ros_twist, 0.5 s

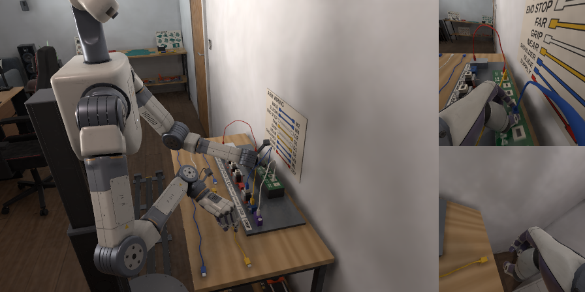R 380 -233 152, 19 -28 -94, 71 -62 33, 12, tips 15 28 124, 15 66 125, 6 43 74, -10 40 66, -21 39 59. L 664 172 91, 66 4 -75, 7 -100 1, 4, tips 14 -33 124, 16 -58 125, 7 -45 63, -10 -43 55, -22 -42 50. Base. Camera 214 -924 850, 17 86 -48, 98 -22 -4

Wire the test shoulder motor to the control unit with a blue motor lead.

right_twist: {linear: {x: 0.000, y: 0.000, z: 0.000}, angular: {x: 0.00, y: 0.00, z: 0.00}}
right_gripper: {position: 0.012}
right_thumb: {thumb_x: 0.000, thumb_y: 0.000, thumb_z: 0.000}
right_index: {index_x: 0.000, index_y: 0.000, index_z: 0.000}
right_middle: {middle_x: 0.000, middle_y: 0.000, middle_z: 0.000}
right_ring: {ring_x: 0.000, ring_y: 0.000, ring_z: 0.000}
right_little: {little_x: 0.000, little_y: 0.000, little_z: 0.000}
left_twist: {linear: {x: -0.001, y: 0.000, z: -0.012}, angular: {x: 0.00, y: 0.00, z: 0.00}}
left_gripper: {position: 0.000}
left_thumb: {thumb_x: 0.000, thumb_y: 0.000, thumb_z: 0.000}
left_index: {index_x: 0.000, index_y: 0.000, index_z: 0.000}
left_middle: {middle_x: 0.000, middle_y: 0.000, middle_z: 0.000}
left_ring: {ring_x: 0.000, ring_y: 0.000, ring_z: 0.000}
left_little: {little_x: 0.000, little_y: 0.000, little_z: 0.000}
cmd_vel: {linear: {x: 0.000, y: 0.000}, angular: {z: 0.000}}
